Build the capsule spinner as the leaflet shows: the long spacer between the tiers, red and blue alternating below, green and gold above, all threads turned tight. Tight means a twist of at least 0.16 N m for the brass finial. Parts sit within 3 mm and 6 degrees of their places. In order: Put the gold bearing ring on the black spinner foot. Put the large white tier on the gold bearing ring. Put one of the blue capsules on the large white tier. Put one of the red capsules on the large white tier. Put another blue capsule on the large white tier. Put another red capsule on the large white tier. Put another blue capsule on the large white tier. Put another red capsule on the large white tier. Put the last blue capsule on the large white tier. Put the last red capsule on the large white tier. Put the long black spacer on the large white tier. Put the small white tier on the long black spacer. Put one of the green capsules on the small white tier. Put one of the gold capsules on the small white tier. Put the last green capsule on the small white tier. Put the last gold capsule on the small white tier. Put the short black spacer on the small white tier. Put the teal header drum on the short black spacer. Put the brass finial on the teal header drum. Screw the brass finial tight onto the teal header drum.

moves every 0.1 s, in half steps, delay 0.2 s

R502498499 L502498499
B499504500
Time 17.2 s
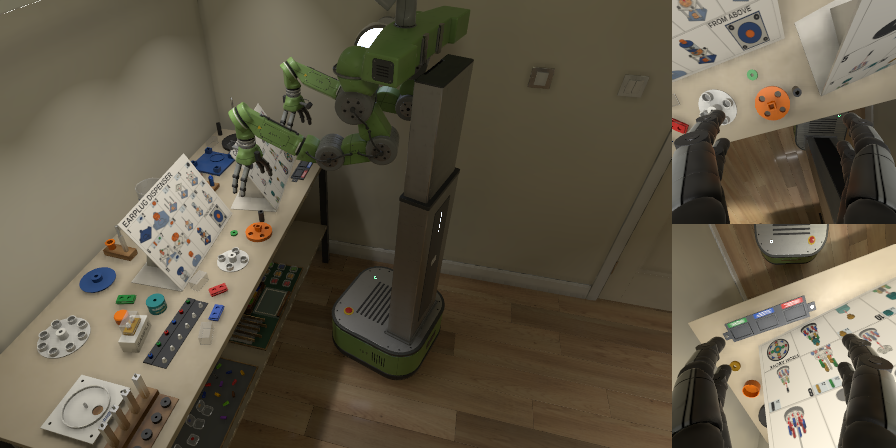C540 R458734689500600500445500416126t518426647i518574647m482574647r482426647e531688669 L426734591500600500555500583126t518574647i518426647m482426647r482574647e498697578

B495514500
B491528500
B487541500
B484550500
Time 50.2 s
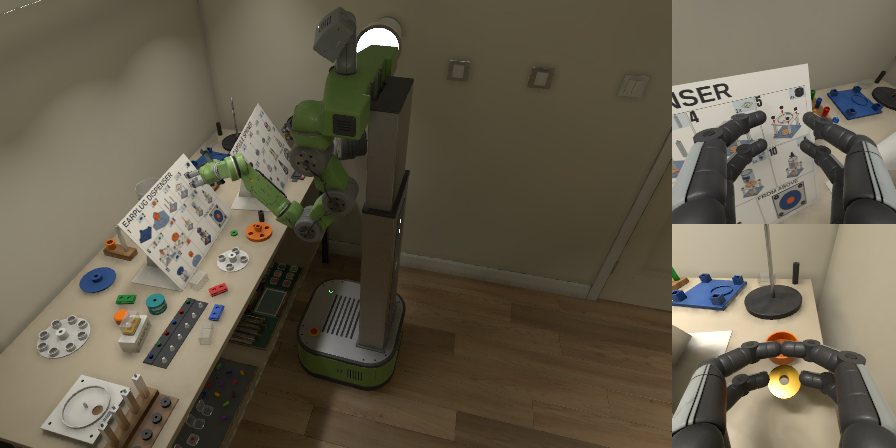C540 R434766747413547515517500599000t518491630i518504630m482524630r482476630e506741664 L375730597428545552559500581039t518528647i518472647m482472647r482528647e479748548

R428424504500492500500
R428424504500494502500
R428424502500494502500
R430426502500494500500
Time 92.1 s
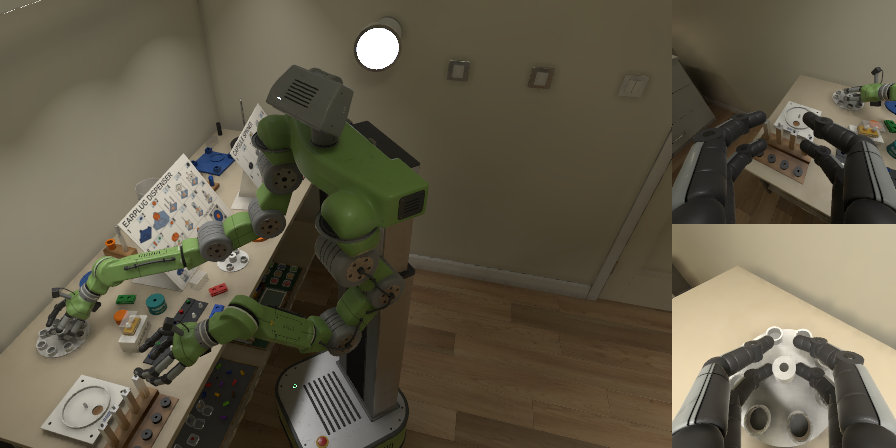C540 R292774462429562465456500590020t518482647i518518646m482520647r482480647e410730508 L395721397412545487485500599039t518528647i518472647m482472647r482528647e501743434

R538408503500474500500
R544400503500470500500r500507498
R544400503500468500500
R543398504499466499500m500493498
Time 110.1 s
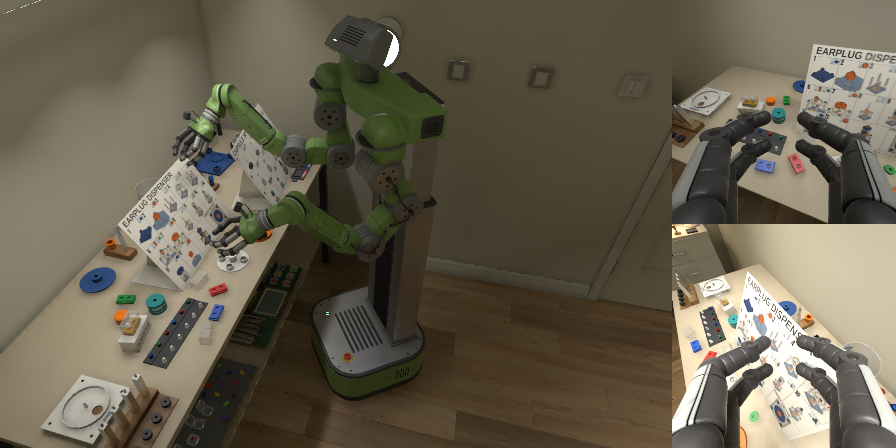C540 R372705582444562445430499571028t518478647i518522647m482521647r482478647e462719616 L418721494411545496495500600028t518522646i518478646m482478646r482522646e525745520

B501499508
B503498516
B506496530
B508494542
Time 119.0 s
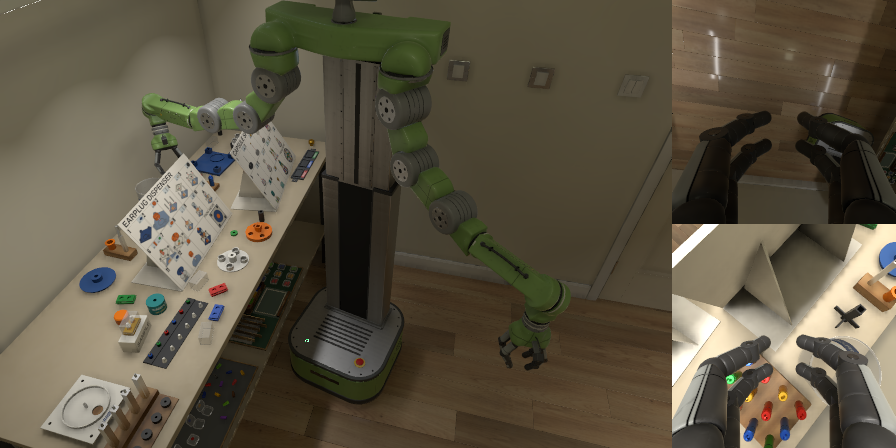C540 R346745625520588457411497454028t518478647i518522647m482521647r482478647e400680614 L619762423499600501401499513028t518522647i518478646m482478646r482522646e578689486

R560558505504488499500
R553546490504490499500
R538528487504492499500
R523514492502494500500
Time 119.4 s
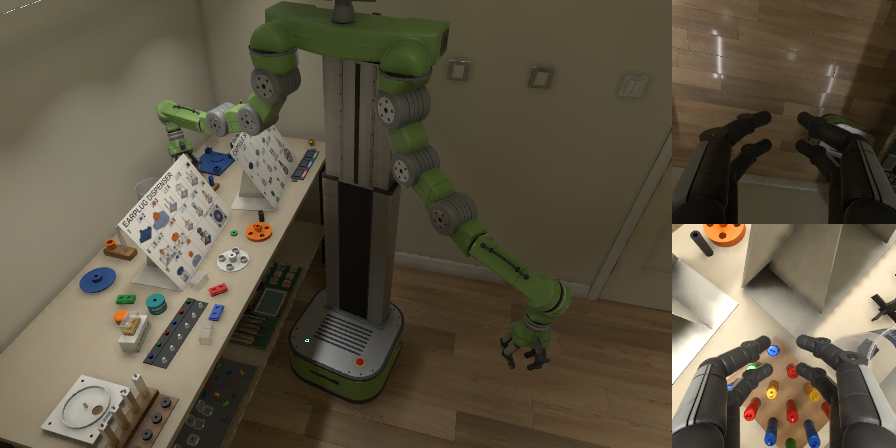C540 R358757631523589462415499447028t518478647i518522647m482521647r482478647e408688612 L620762423500600500401500512028t518522647i518478646m482478646r482522646e578690487

R511508496
hold
hold
hold
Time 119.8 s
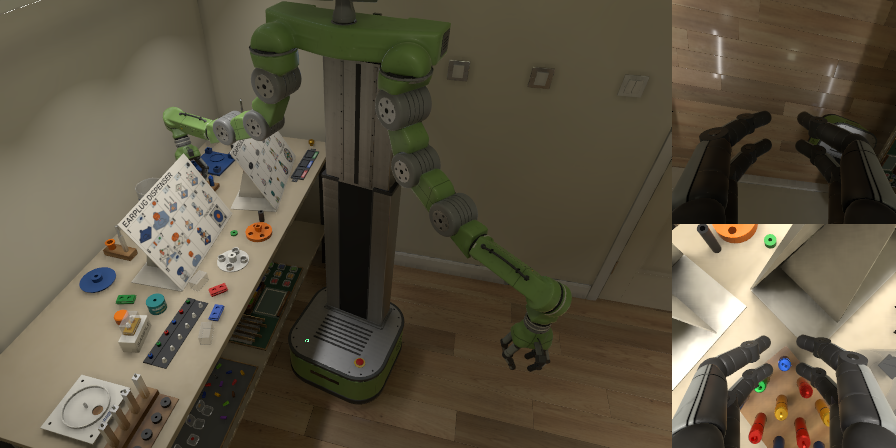C540 R362760629524590464417500444028t518478647i518522647m482521647r482478647e410691610 L620762423500600500401500512028t518522647i518478646m482478646r482522646e578690487

hold
hold
hold
L500502500
R498500500 L500502498
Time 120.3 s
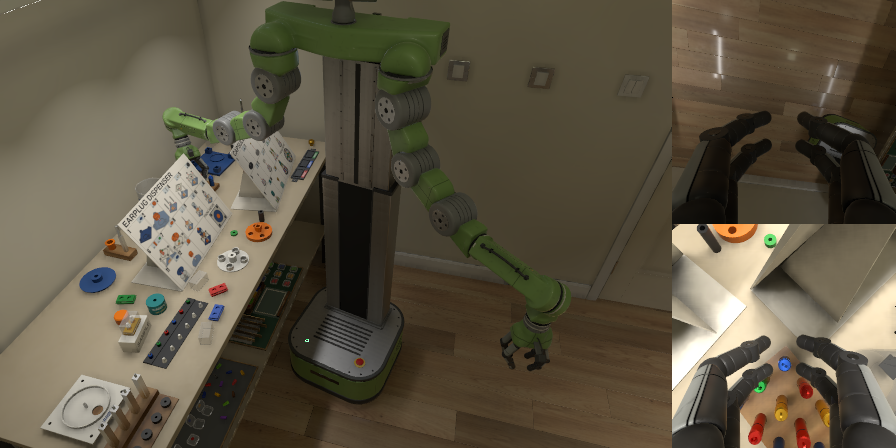C540 R362760629524590464417500444028t518478647i518522647m482521647r482478647e410691610 L620762423500600500401500512028t518522647i518478646m482478646r482522646e578690487

hold
R500500500
hold
hold
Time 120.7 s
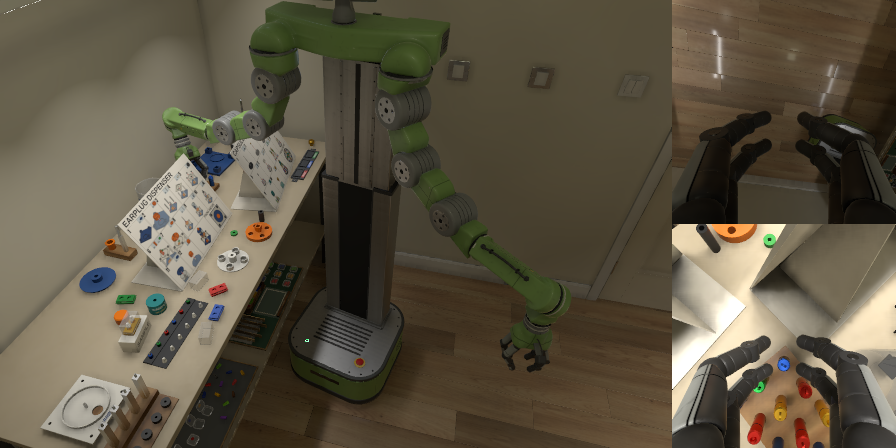C540 R362760629524590464417500444028t518478647i518522647m482521647r482478647e410691610 L619762423500600500401500512028t518522647i518478646m482478646r482522646e578690487

R502506502
R502514502
R500524502
R500534502
R500534502
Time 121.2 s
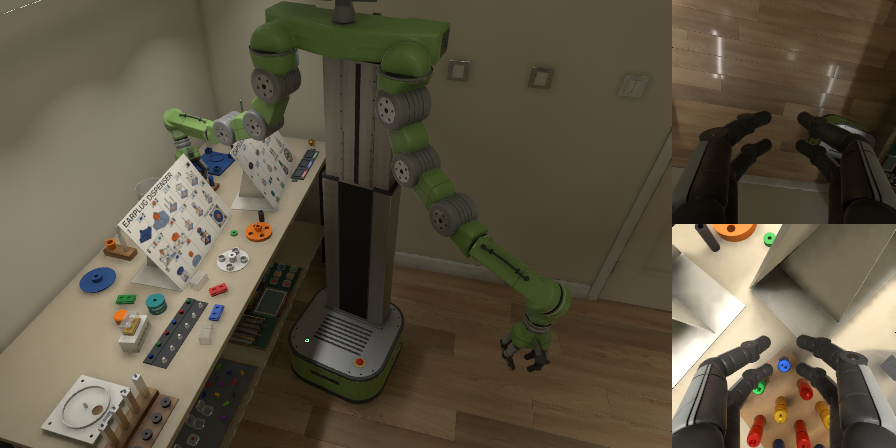C540 R362762629525590464417500444028t518478647i518522647m482521647r482478647e409692611 L619762423500600500401500512028t518522647i518478646m482478646r482522646e578690487

R502530502502500500500
R500520502
R500512502 L502500502
R500504502
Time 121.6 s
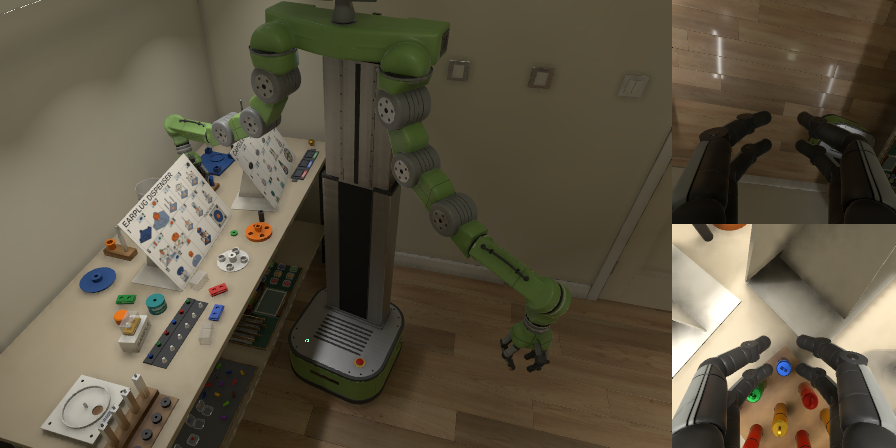C540 R362769629525590464417500444028t518478647i518522647m482521647r482478647e408693611 L619762423500600500401500512028t518522647i518478646m482478646r482522646e578690487

hold
hold
Rt500503500i500497500m500497500r500503500
Rt500505500i500495500m500495500r500505500
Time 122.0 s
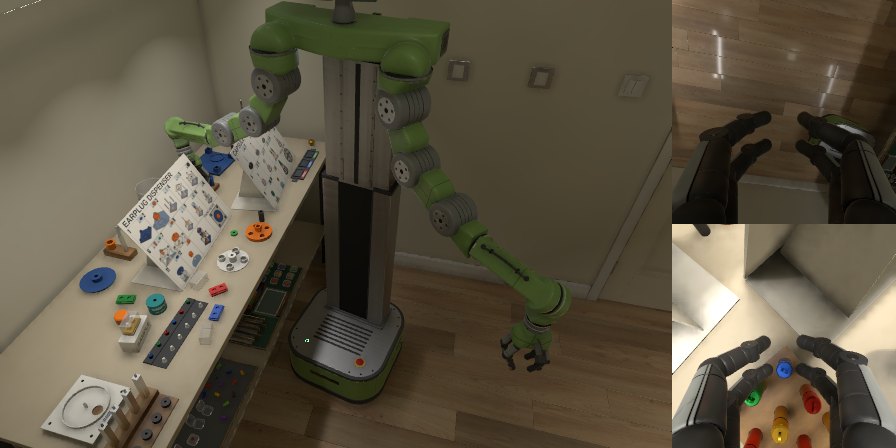C540 R362770629525590464417500444028t518478647i518522647m482521647r482478647e408693611 L620762423500600500401500512028t518522647i518478646m482478646r482522646e578690487

Rt500505500i500495500m500495500
Rt500501500i500499500m500499500r500501500
Rt500507498i500490497m500490497r500510497
Rt500513495i500481492m500480492r500520492
